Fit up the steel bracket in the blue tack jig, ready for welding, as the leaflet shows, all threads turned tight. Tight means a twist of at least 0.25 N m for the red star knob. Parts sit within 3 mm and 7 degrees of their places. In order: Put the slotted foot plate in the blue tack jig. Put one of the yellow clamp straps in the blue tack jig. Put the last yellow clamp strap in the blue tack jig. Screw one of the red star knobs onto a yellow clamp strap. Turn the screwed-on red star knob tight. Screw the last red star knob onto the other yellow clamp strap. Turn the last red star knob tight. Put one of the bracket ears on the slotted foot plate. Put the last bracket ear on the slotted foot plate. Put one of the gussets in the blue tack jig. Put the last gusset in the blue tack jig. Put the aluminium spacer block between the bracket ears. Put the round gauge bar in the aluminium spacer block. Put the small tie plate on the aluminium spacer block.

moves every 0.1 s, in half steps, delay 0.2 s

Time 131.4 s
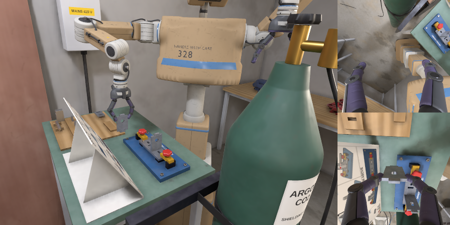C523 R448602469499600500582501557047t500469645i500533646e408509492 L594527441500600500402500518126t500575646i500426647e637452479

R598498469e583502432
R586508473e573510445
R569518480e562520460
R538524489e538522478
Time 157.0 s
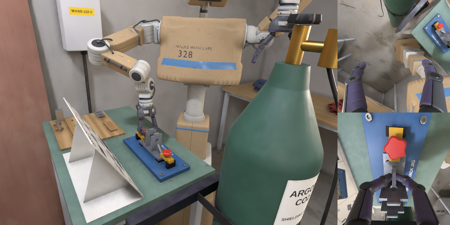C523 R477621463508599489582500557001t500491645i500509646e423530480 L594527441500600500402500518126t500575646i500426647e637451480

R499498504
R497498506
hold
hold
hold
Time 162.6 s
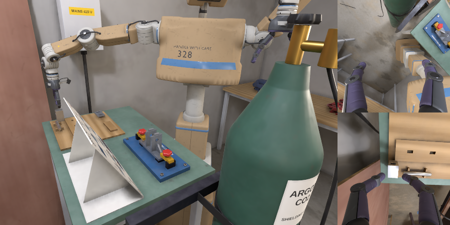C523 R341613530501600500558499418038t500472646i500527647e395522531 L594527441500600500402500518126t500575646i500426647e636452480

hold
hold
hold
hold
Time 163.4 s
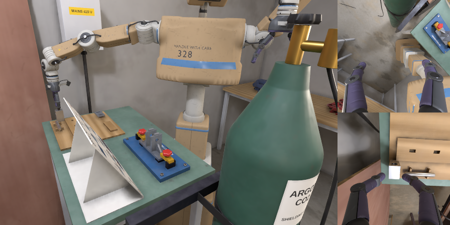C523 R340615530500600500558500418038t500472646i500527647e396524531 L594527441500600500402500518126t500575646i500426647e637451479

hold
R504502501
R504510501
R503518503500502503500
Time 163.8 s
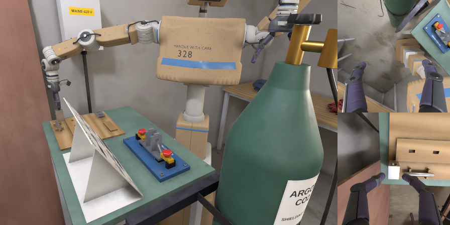C523 R341615530500600500558500418038t500472646i500527647e396524531 L594527441500600500402500518126t500575646i500426647e637451479

R502524504
R503520503
R504514501500500500500t500505500i500495500
R504506501
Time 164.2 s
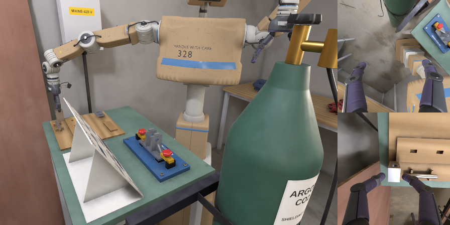C523 R341619530500600500557500418038t500472646i500527647e396526531 L594527441500600500402500518126t500575646i500426647e637451479

R504502501t500505500i500495500
Rt500505500i500495500
R501498501t500505500i500495500
R501498501t500505498i500492497
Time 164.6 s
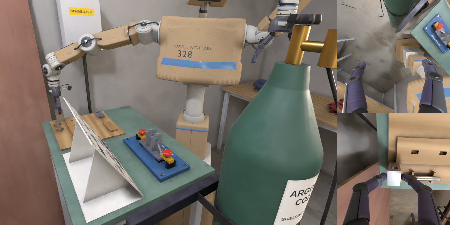C523 R341622530500600500557500418029t500477646i500523647e397529530 L594527441500600500402500518126t500575646i500426647e637451479

R504500501t500516493i500475489
R504498501t500526487i500462479
R503494503t500528486i500459477
R503484503t500528486
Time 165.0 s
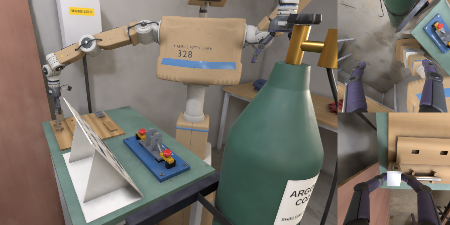C523 R341622530500600500557500418025t500480646i500521646e397529530 L594527441500600500402500518126t500575646i500426647e636451479

R506470500
R525458491500494500500
R549452480500486500500
R575458467499478499500
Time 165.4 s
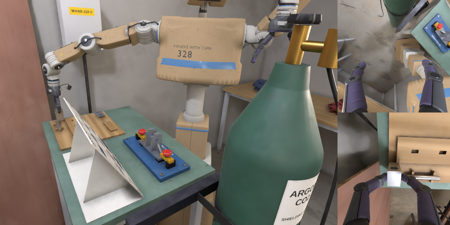C523 R341620530500600500557500418023t500481645i500520646e396527531 L594527441500600500402500518126t500575646i500426647e637451479

R591468456500472497500
R595472452501470499500
R596474450500470500500
R596476450499472499500
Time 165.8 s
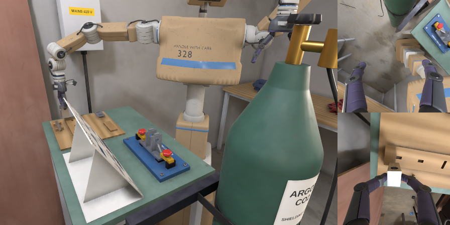C523 R354612523499600500569501427023t500481645i500520646e395513546 L594527442500600500402500518126t500575646i500426647e637451479

R596476450498472496500
R598478452500470497500
R596478453500470497500
R598476452500470497500
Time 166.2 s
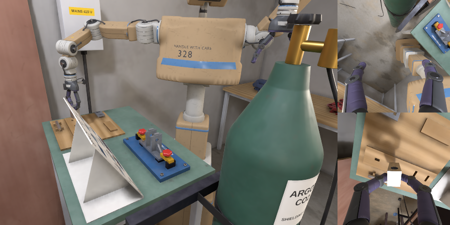C523 R374607512499600500583501444023t500481645i500520646e397510553 L594527441500600500402500518126t500575646i500426647e636451479

R598476449500470497500
R596476450500472497500
R596476450500472497500
R598476452500470497500
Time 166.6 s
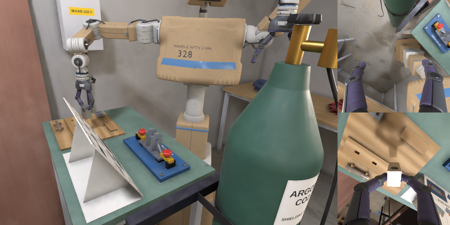C523 R394603501499600500593501464023t500481645i500520646e396510549 L594527441500600500402500518126t500575646i500426647e636451479

R598478452501470499500
R595478452501470499500e499510408
R595478452499472499500e506494401
R595476452500472500500e517484389
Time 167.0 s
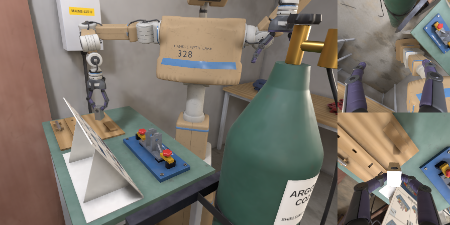C523 R415599490499600500599501485023t500481645i500520646e394514535 L594527441500600500402500518126t500575646i500426647e636451479

R595476452501470499500e525474386
R598476452501470499500e539466383
R593474453500472500500e549452390
R593474453499472499500e565442396
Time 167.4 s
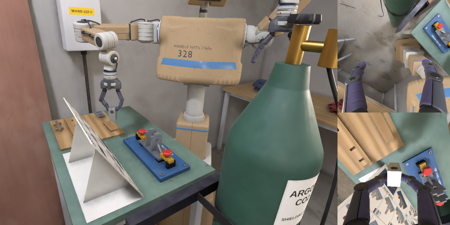C523 R435594479500600500600500507023t500481645i500520646e398511512 L594527441500600500402500518126t500575646i500426647e636451480

R593476453500470497500e575442406
R595476452501470499500e582450413
R595476452500470500500e590456422
R595474452499470499500e587462437
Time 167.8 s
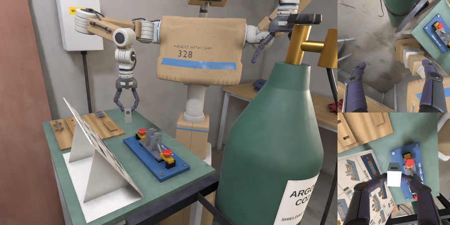C523 R455590469500600500596500528023t500481645i500520646e411499489 L594527441500600500402500518126t500575646i500426647e636451480

R591478453499472499500e582476448
R579490459500476497500e574496457
R564506470500480497500e558506467
R539516482499486499500
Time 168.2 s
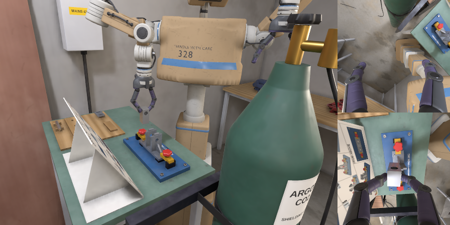C523 R475586458499600500587501549023t500481645i500520646e431491474 L594527441500600500402500518126t500575646i500426647e636451480

R514520494
R499514501
R496506504
R497502503
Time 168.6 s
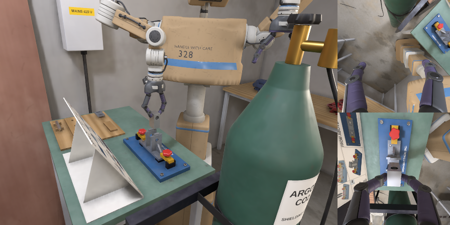C523 R485589453500600500582500557023t500481645i500520646e440493469 L594527441500600500402500518126t500575646i500426647e637451480

R500502503
R500500503
hold
hold
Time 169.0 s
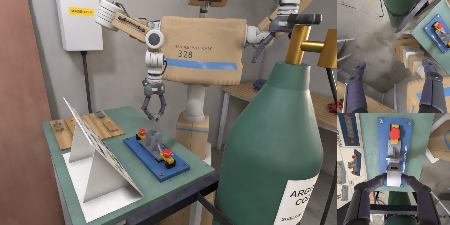C523 R484591453500600500582500557023t500481645i500520646e440495469 L594527441500600500402500518126t500575646i500426647e637451480

hold
hold
R497498503
R494498503
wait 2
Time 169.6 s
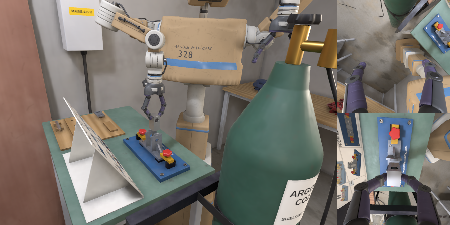C523 R484591453500600500582500557023t500481645i500520646e440495469 L594527441500600500402500518126t500575646i500426647e637451480

R499496504
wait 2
R500500503
R500502503
R500504503
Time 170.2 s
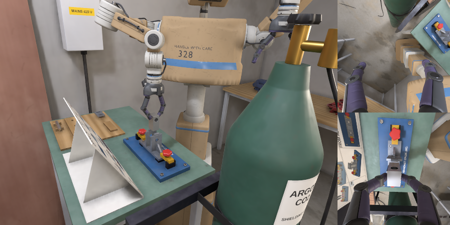C523 R484591453500600500582500557023t500481645i500520646e439495469 L594527441500600500402500518126t500575646i500426647e637451480

R499508504
R499512504
R499514501
R499516501
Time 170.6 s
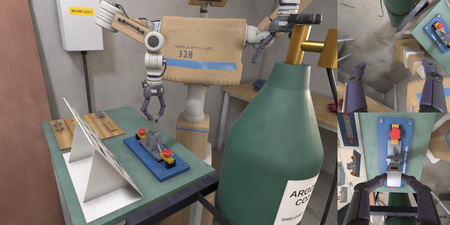C523 R484593453500600500582500557023t500481645i500520646e440496468 L594527441500600500402500518126t500575646i500426647e637451480

R499524504
R499536504
R500546503
R500552503
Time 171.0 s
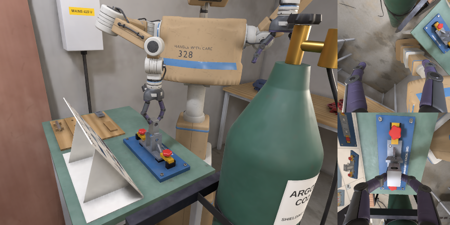C523 R484597453500600500582500557023t500481645i500520646e440500468 L594527441500600500402500518126t500575646i500426647e637451480

R499550501
R500540503
R499530504
R499522504
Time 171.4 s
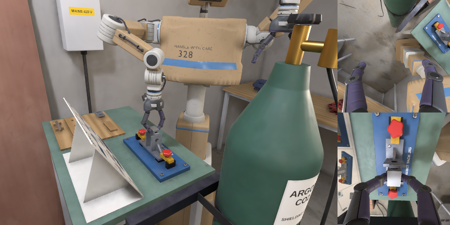C523 R484608453500600500582500557023t500481645i500520646e441508466 L594527441500600500402500518126t500575646i500426647e637451480

R500512503
R500504503
hold
hold
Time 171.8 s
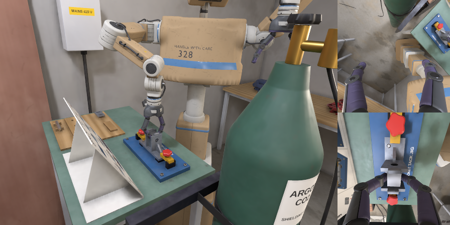C523 R484614453500600500582500557023t500481645i500520646e442513466 L594527441500600500402500518126t500575646i500426647e637451480

Rt500519492i500472487
R499496501t500505499i500493498
Rt500498500i500501500
R499492501t500497500i500503500
R499484501t500494500i500505500
R497470503t500493500i500506500
R485450510t500495500i500504500e485458508
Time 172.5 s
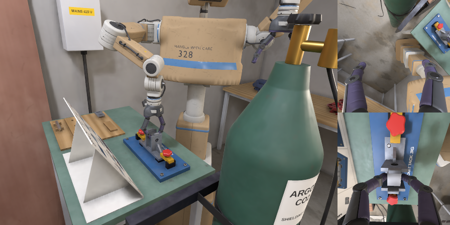C523 R484613453500600500582500557030t500477646i500524646e442512466 L594527441500600500402500518126t500575646i500426647e637451480

R467438518t500504500i500496500
R439460530t500504500i500496500
R412488544t500504500i500496500
R400504548t500503500i500496500
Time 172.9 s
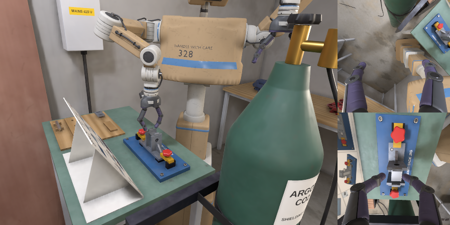C523 R479603455500600499582500557034t500475646i500526646e438504468 L594527441500600500402500518126t500575646i500426647e637451480

R398510547t500506499i500491498
R400512548t500502500i500497500
R400512548t500507498i500489497e421524587
R398512550t500499501i500502501e421528601
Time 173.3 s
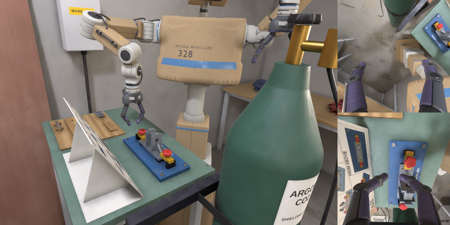C523 R457605465501600500582500557022t500480645i500519645e419504480 L594527441500600500402500518126t500575646i500426647e637451479

R400512548e435528604
R398512547e451518599
R401514547e459512599
R402510545t500499500e472516600 Le496500496
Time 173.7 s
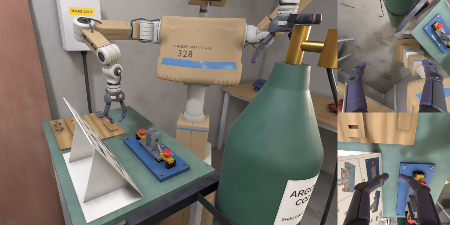C523 R435608475501600500582499557022t500480646i500519646e402509502 L594527441500600500402500518126t500575646i500426647e637451480

R404512547
R398512547
R398510544
R397510543
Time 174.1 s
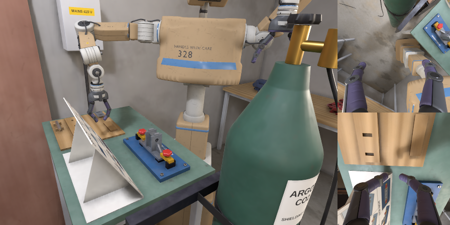C523 R413611485501600500582499557024t500479646i500520646e395512524 L594527441500600500402500518126t500575646i500426647e637452479

R399512540
R399512537
R398510536
R398510536
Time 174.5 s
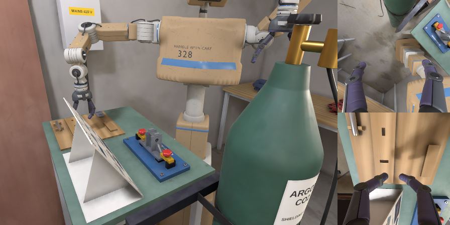C523 R391614494501600500582499557024t500479646i500520646e395514537 L594527441500600500402500518126t500575646i500426647e636452479

R396510534
R395512533
R399512531
R409520530
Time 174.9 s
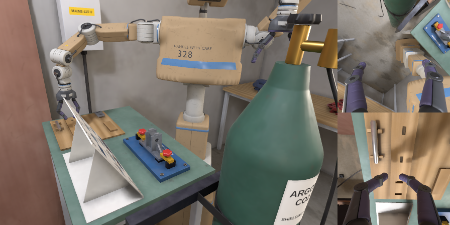C523 R368617501501600500582499557024t500479646i500520646e395515537 L594527441500600500402500518126t500575646i500426647e637452479

R430528522
R461530512
R489526503
R501514501
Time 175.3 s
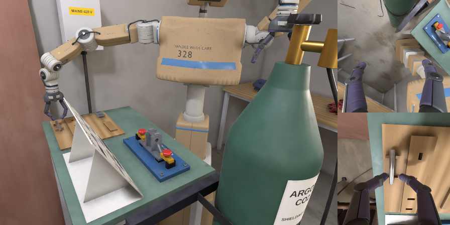C523 R350623506501600500582499557024t500479646i500520646e396522524 L594527441500600500402500518126t500575646i500426647e637452479

hold
hold
R503498500
hold
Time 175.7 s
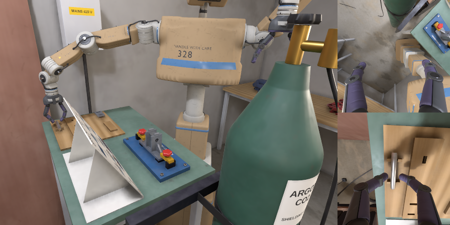C523 R349626507500600500582500557024t500479646i500520646e397526521 L594527441500600500402500518126t500575646i500426647e637452480

hold
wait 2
R506494503
R507494501
R506494500
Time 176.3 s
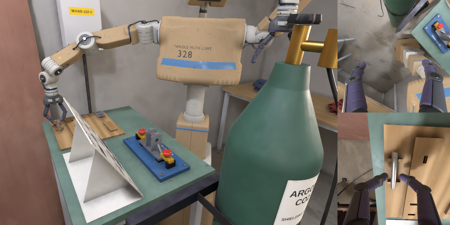C523 R349626506500600500582500557024t500479646i500520646e397526521 L594527441500600500402500518126t500575646i500426647e637452479

hold
hold
R503508503
R501520501
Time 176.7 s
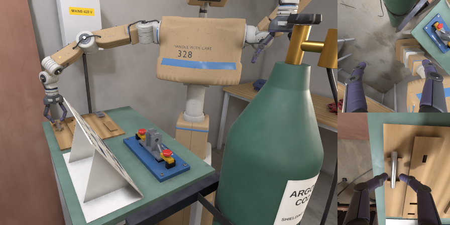C523 R349626506500600500582500557024t500479646i500520646e397525522 L594527441500600500402500518126t500575646i500426647e637452479

R501524501
R501524501t500505500i500496500
R503514500
R503504500t500505500i500496500
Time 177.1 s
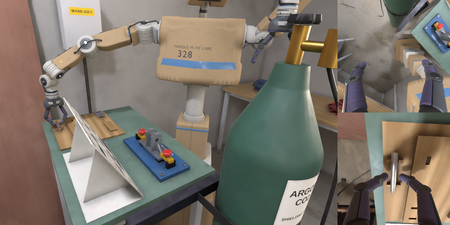C523 R349630506500600500582500557024t500479646i500520646e398530520 L594527441500600500402500518126t500575646i500426647e637452479

Rt500505500i500496500
R503498503t500505500i500496500
Rt500505500i500501500
R503498503t500506498i500491497
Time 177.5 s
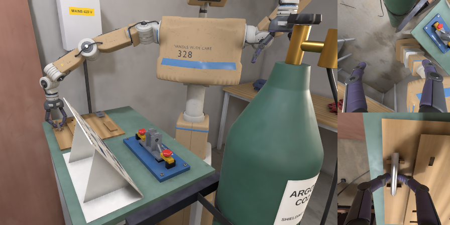C523 R349632506500600500582500557013t500486646i500516647e400533518 L594527441500600500402500518126t500575646i500426647e637452479

Rt500516492i500475488
R506494503t500525485i500461477
R504484501t500526484i500460474
R504470501t500527484i500459474
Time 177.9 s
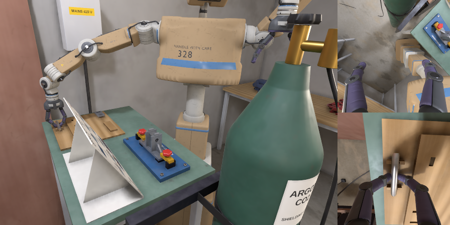C523 R349633506500600500582500557009t500489646i500515646e400533518 L594527441500600500402500518126t500575646i500426647e637452479

R518454498
R539444493
R569456485
R594472476
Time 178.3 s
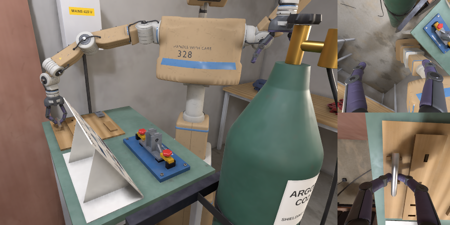C523 R351626505500600500582500557008t500489645i500514646e397526522 L594527441500600500402500518126t500575646i500426647e637452479

R604480471
R607482471
R605484473
R604486471
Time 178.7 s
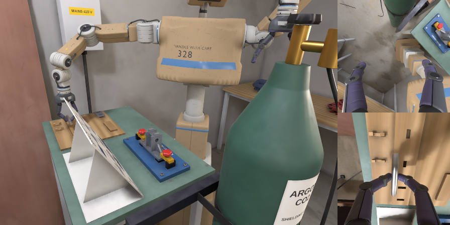C523 R370621500499600500582501557008t500489645i500514646e395516535 L594527441500600500402500518126t500575646i500426647e637452479

R602486473
R605486473
R604484471
R605484473
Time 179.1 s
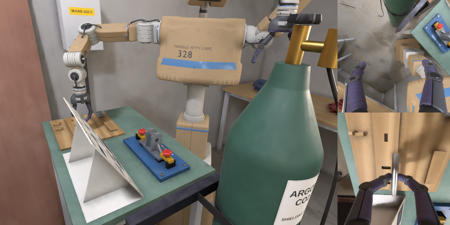C523 R392618494499600500582501557008t500489645i500514646e395515538 L594527441500600500402500518126t500575646i500426647e636452479

R604486474
R604486474
R602486473e509506426
R604484471e516504413
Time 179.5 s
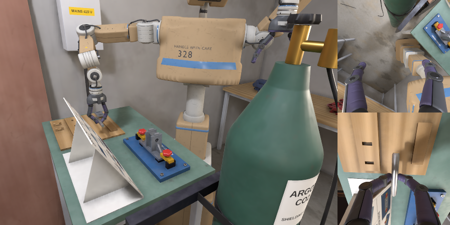C523 R414616488499600500582501557008t500489645i500514646e395516530 L594527441500600500402500518126t500575646i500426647e636452479

R602484473e526508406
R602484473e535510401
R605484473e546508395
R605484473e559498391
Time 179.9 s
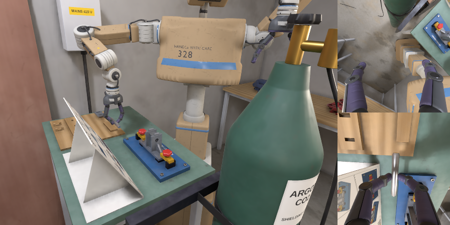C523 R436613482500600500582500557008t500489645i500514646e398518512 L594527441500600500402500518126t500575646i500426647e636452479

R605486473e573492390
R601488474e579484399
R589498479e578486417
R570510484e566502441
